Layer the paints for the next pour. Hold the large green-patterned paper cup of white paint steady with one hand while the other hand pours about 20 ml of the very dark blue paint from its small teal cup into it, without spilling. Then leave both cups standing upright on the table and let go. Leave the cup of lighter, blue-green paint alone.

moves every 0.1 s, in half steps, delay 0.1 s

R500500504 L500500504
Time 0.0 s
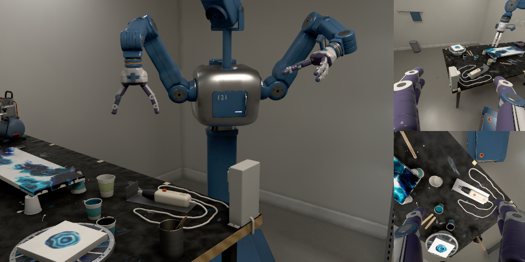C514 R446562579500600500600500508126t500425646i512574647m488574647e446491665 L588532575422543455450500586126t500575645i512426647m488426647e629490687

R497492505 L502492504
R499480506e519496454 L502480504e485486450
R499464506e518478455 L502464505e485468450
R499450506e518468455 L503450506e484458452
R499446506e521468454 L502444508e482460451
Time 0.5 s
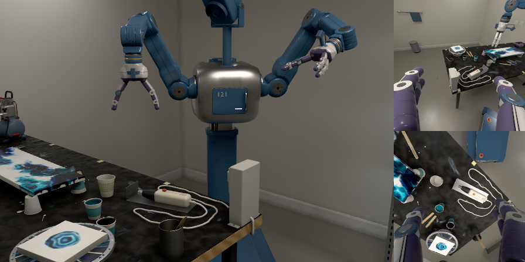C514 R446555579500600500600500508126t500425646i512574647m488574647e446485665 L588525575422543455450500586126t500575645i512426647m488426647e629484687

R499446506e521470454 L502446505e482460451
R497452505e519470454 L502450505e483460449
R497458505e518472453 L502454505e485462450
R499460506e518470453 L502456505e485462450
R499472506e517474450 L502466505e488466447
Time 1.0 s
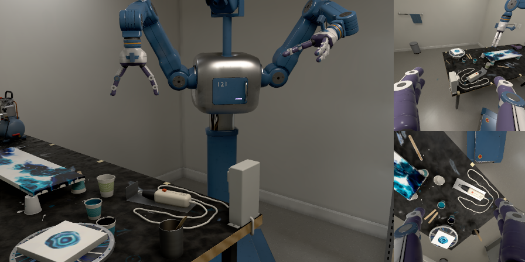C514 R446544579500600500600500508126t500425646i512574647m488574647e446476665 L588515575422543455450499586126t500575645i512426647m488426647e629475687

R499486506
L503496506500500500500
hold
hold
hold
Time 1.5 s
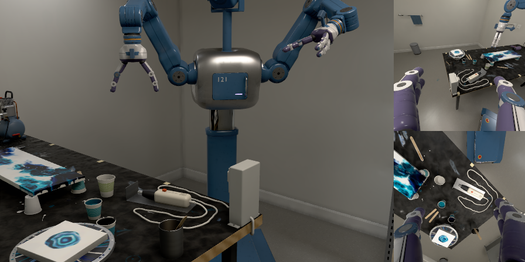C514 R446542579500600500600500508126t500425646i512574647m488574647e446471665 L588512575422543455450500587126t500575645i512426647m488426647e630470687

R498498508t500507500i500492500m500492500
R498500508t500512500i500488500m500488500
Rt500511500i500489500m500489500
Rt500509499i500490499m500490499
Rt500507500i500491500m500491500
Rt500506500i500496500m500496500
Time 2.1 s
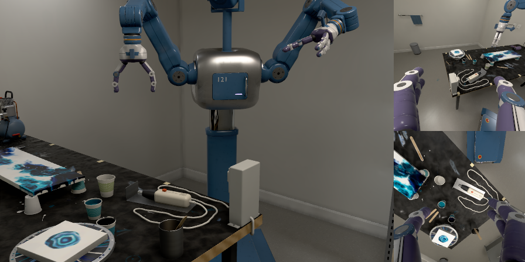C514 R446542579500600500600500508103t500439646i512559647m488559647e446471665 L588512575422543455450500587126t500575645i512426647m488426647e630470687

Rt500501500
Rt500504501i500493500m500493500
Rt500500499i500498500m500498500
R497496510t500502500
Rt500515500i500490500m500490500
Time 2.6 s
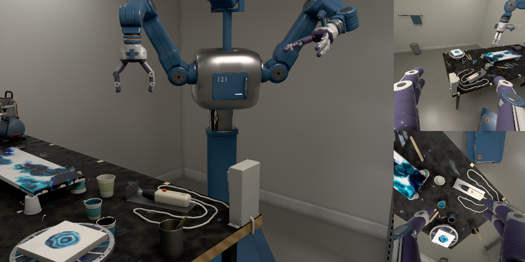C514 R446542579500600500600500508092t500444646i512553647m488553647e446471666 L588512575422543455450500587126t500575645i512426647m488426647e630470687

Rt500501500i500499500m500499500
Rt500509500i500494500m500494500
Rt500494499i500506499m500506499
hold
R501502503498504499500
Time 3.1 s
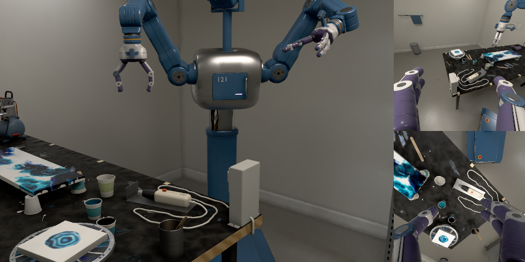C514 R446542580500600500600500508083t500449646i512550647m488550647e445471666 L588512575422543455450500587126t500575645i512426647m488426647e630470687

R505512498496510495500t500497500i500503500m500503500
R514524492493516489500
R521536482489526482500
R528546475488538477500
R536556470486548472500
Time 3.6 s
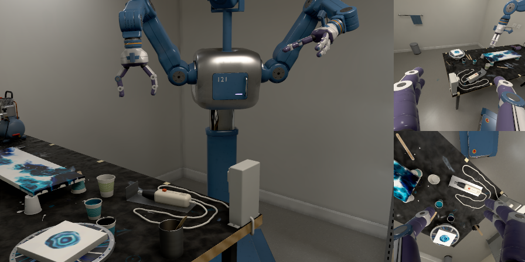C514 R449546577507600495600493497093t500445646i512554646m488554646e444472665 L588512576422543455450500587126t500575645i512426647m488426647e630470687

R540562465486560464500
R543562465487570458500
R541564464490580453500
R536564465494590446500
R525564468497600441500
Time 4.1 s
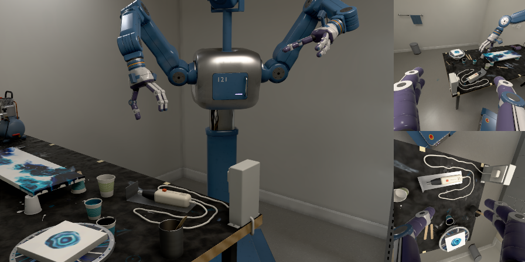C514 R460562566529592474577462449093t500445646i512554646m488554646e437478662 L588512575422543455450500587126t500575645i512426647m488426647e630470687

R512564475501608436500
R493564487507612435500
R477564501513620429500
R462562506505626427500
R447560521508626433500
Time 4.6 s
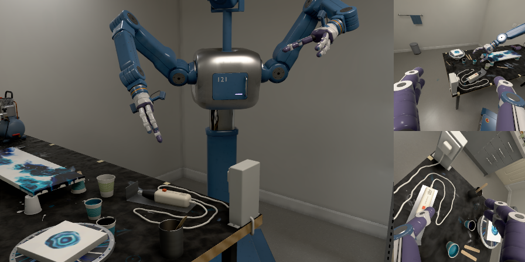C514 R464580555535571439464451421093t500445646i512554646m488554646e424491658 L588512575422543455450500587126t500575645i512426647m488426647e630470687

R422570548517622445500
R408568565518616453500
R401566570511614460500
R404558577506606469500
R410556587505600475500
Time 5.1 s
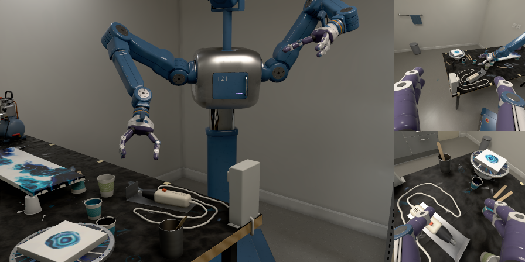C514 R445600565494571430401489497093t500445646i512554646m488554646e415503659 L588512576422543455450500587126t500575645i512426647m488426647e630470687

R419548594504592484500
R426540598503582490500
R435528594502570497500e532494456
R444520588503558499500
R455512576502546501500
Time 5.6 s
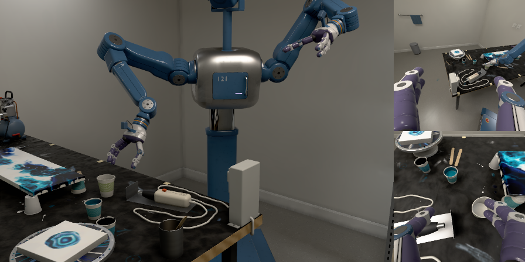C514 R428612586459575448422501563093t500445646i512554646m488554646e410512661 L588512575422543455450500587126t500575645i512426647m488426647e630470687

R465506558501534503500
R474502543502522504500
hold
R487496515
hold
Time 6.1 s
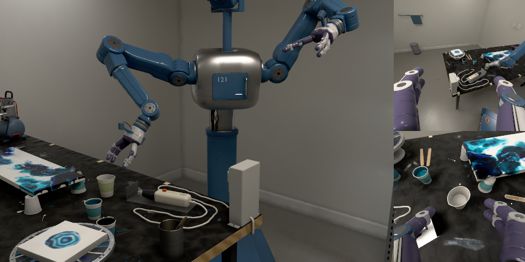C514 R424614595448575459437499578093t500445646i512554646m488554646e410512661 L588512575422543455450500587126t500575645i512426647m488426647e630470687

hold
hold
hold
R490494510
R491494508
hold
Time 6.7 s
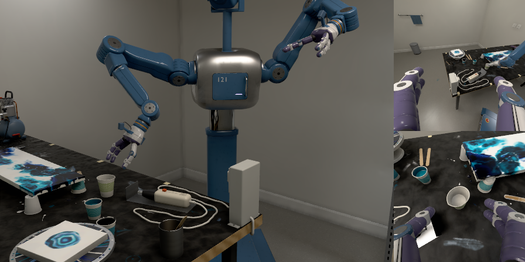C514 R423614595448575459437499578093t500445646i512554646m488554646e410512660 L588512575422543455450500587126t500575645i512426647m488426647e630470687

hold
R486502508
R482510504
R475524495498500499500
R470536488
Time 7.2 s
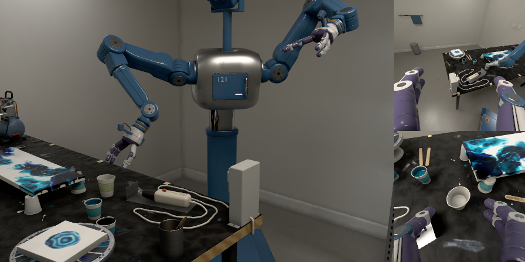C514 R422616594448575459437499578093t500445646i512554646m488554646e412512657 L588512576422543455450500587126t500575645i512426647m488426647e630470687

R467542481498500499500
R467544481
R470538483
R473532487t500508500i500494500m500494500
R479520493t500514500i500488500m500488500
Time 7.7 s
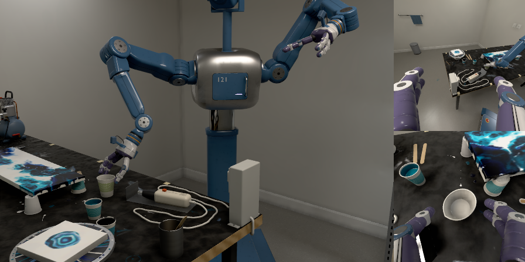C514 R416628588448575458438500578092t500445646i512554646m488554646e419513646 L588512575422543455450500587126t500575645i512426647m488426647e630470687

R483512497i500488500m500488500
R489504503t500507500i500488500m500488500
Rt500503500i500488500m500488500
Rt500502500i500488500m500488500
Rt500498500i500495500m500495500
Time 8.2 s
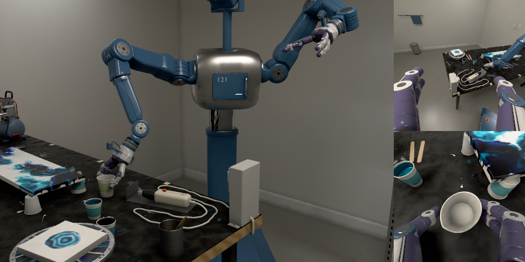C514 R414631586449575458437501578062t500458646i512537647m488537646e420514644 L588512575422543455450500587126t500575645i512426647m488426647e630470687

Rt500504500i500495500m500495500
Rt500505500i500495500m500495500
Rt500505500
Rt500500499i500499500m500495500
Rt500503500i500498500m500499500
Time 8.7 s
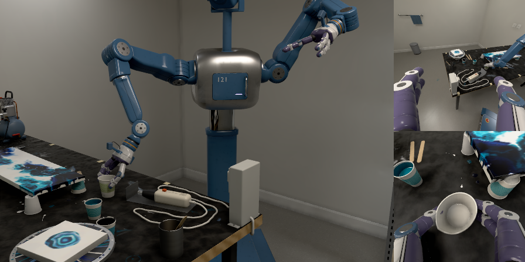C514 R414631586449575458437501578053t500460646i512531647m488530647e420514644 L588512575422543455450500587126t500575645i512426647m488426647e630470687

Rt500506499i500497499m500497499
Rm500498499
Rt500506499i500496499m500496499
hold
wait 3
R493496508
